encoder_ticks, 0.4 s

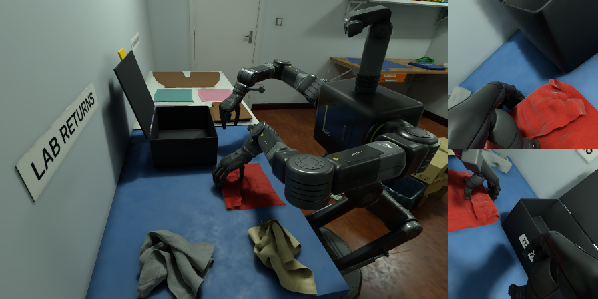R joints 134 85 -121 128 88 -56 13, 416 -291 112, -1 0 -100, 85 53 0, 36, tips 15 11 124, 15 82 126, 7 43 74, -10 40 66, -22 39 59. L joints 97 15 -100 111 47 -86 99, 466 -29 18, 0 0 -100, -100 3 0, 75, tips 15 -4 125, 21 -93 126, 4 -95 126, -13 -94 122, -27 -94 107. Torso joints 188. Base. Camera 643 629 577, -19 -82 -53, -98 19 5
3573,3012,676,3505,3047,1417,2191,36,15,11,124,15,82,126,7,43,74,-10,40,66,-22,39,59,3147,2219,910,3310,2585,1073,3175,75,15,-4,125,21,-93,126,4,-95,126,-13,-94,122,-27,-94,107,188,0,0,2048

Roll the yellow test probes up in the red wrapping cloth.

3573,3012,676,3505,3047,1416,2191,37,15,12,124,15,82,126,7,43,74,-10,40,66,-21,39,59,3147,2219,910,3308,2584,1074,3174,64,15,-13,125,21,-87,126,4,-91,125,-13,-89,122,-28,-90,109,188,0,0,2048
